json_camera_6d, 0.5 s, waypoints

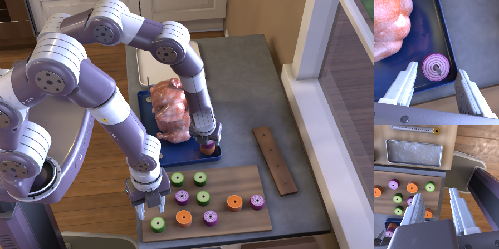R -90 205 1223, 0 65 76, -92 30 -25, 40. L 68 47 1676, 11 33 94, 96 20 -18, 57. Base. Camera 2195, 0 -65 -76
{"right": {"position": [-0.090, 0.205, 1.223], "rotation": [0.389, 0.697, -0.602, -0.921, 0.297, -0.251], "gripper": 0.040}, "left": {"position": [0.068, 0.047, 1.676], "rotation": [0.248, -0.922, 0.296, 0.962, 0.200, -0.185], "gripper": 0.057}, "base": [0.000, 0.000, 0.000]}

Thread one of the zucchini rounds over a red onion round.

{"right": {"position": [-0.090, 0.206, 1.222], "rotation": [0.389, 0.698, -0.601, -0.921, 0.298, -0.251], "gripper": 0.040}, "left": {"position": [0.047, 0.156, 1.615], "rotation": [0.092, -0.944, 0.316, 0.995, 0.072, -0.073], "gripper": 0.057}, "base": [0.000, 0.000, 0.000]}
